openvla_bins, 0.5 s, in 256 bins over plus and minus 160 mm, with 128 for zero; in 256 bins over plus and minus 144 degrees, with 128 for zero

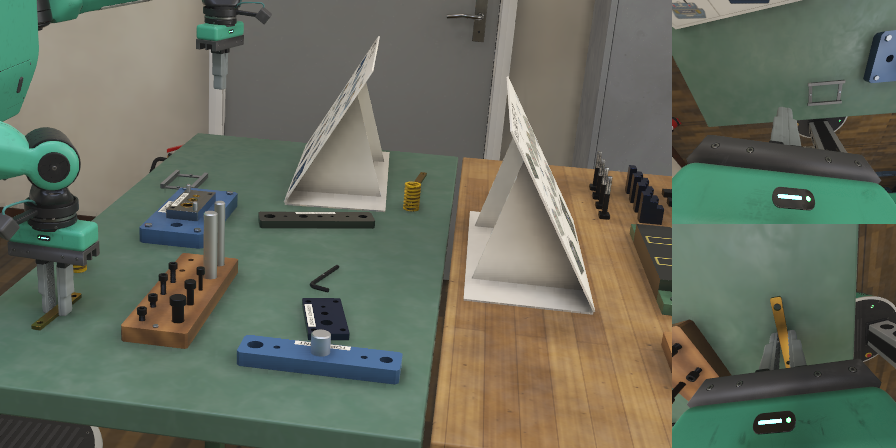R -384 111 1323, -5 94 34, -97 -13 21, 13. L -236 -287 1955, -5 94 33, -41 29 -87, 0. Base. Camera 582, 5 -94 -34

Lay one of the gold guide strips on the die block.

131 107 127 128 128 128 0 128 128 128 128 128 128 0 128 128 128
